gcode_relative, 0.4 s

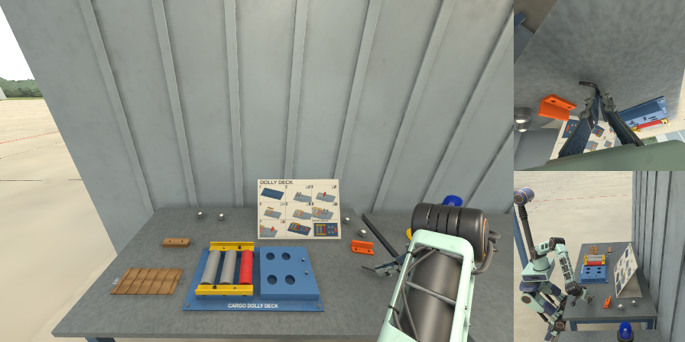R 462 -351 38, 27 55 -79, -90 43 0, 5. Base. Camera 12 135 663, 91 0 -41, 0 -100 0

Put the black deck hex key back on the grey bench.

G91 G1 X-0.4 Y0.1 Z-13.6 A0.6 B-0.3 C0.4 S0.2
